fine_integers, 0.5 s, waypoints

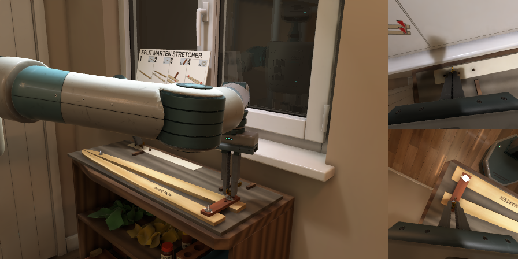R 558 -481 62, 0 0 -100, -32 95 0, 12. L 692 120 40, 34 -2 -94, -6 -100 0, 2. Base. Camera -118 -1000 453, 69 68 -25, 70 -71 1
55825,-48062,6182,-5025,30997,0,1189,69198,11954,3951,30852,-908,5422,207,0,0,0

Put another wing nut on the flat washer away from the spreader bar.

55783,-48120,5794,-4992,30991,3,35,69136,11916,4254,30832,-878,5485,0,24,5,-6
